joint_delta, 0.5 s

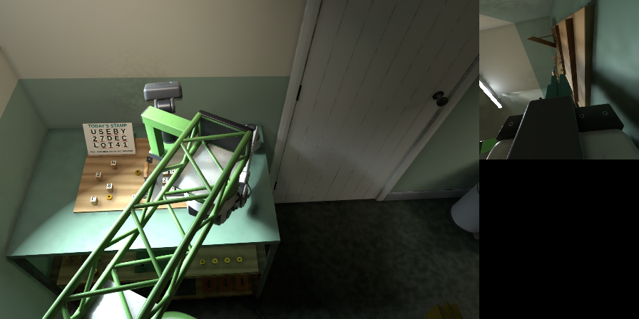R joints -3 31 -10 66 89 -108 4, 777 271 54, -48 87 -13, 7 -12 -99, 5. Torso joints 499. Base. Camera -98 -224 1266, 57 21 -79, 41 -91 6

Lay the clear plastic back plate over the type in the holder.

R501491510525522493524495
